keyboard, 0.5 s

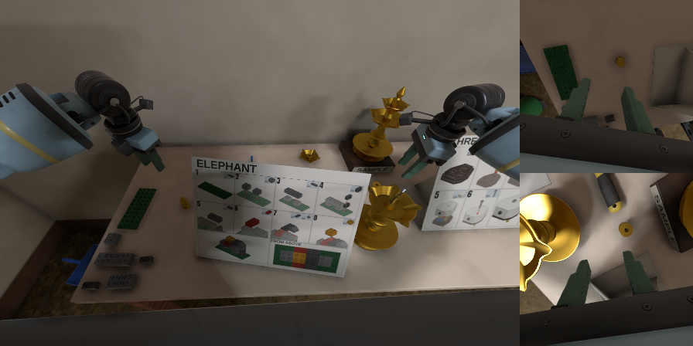R 421 417 387, -10 99 3, 25 -1 97, 44. L -296 393 380, 3 100 6, 90 0 -43, 42. Base. Head -3 49. Camera 598, 0 75 66, 100 0 0

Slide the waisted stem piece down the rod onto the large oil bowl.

R> d2 f83 w44 k1 q15 l5 z3 L> d40 f91 s10 k3 e7 j1
